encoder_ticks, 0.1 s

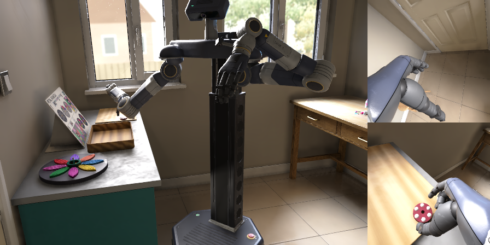R joints 55 53 63 69 -79 -69 92, -26 -739 51, -7 -41 -91, -98 18 0, 41, tips 15 8 124, 15 85 125, 6 43 74, -10 40 66, -21 39 59. L joints 79 95 -47 116 90 -97 37, 394 296 344, 0 0 -100, -100 0 0, 96, tips 15 12 123, 21 -106 124, 4 -106 125, -13 -107 122, -28 -104 102. Torso joints 555. Base. Camera 1259 787 547, -75 -59 -28, -61 79 -4
2676,2646,2767,2832,1145,1266,3089,41,15,8,124,15,85,125,6,43,74,-10,40,66,-21,39,59,2951,3124,1511,3366,3077,946,2468,96,15,12,123,21,-106,124,4,-106,125,-13,-107,122,-28,-104,102,555,0,0,2048

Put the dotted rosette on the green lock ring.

2692,2649,2763,2803,1135,1268,3114,41,15,8,124,15,85,125,6,43,74,-10,40,67,-21,39,59,2951,3124,1510,3365,3076,946,2468,96,15,12,123,21,-106,124,4,-106,125,-13,-107,122,-28,-104,102,555,0,0,2048
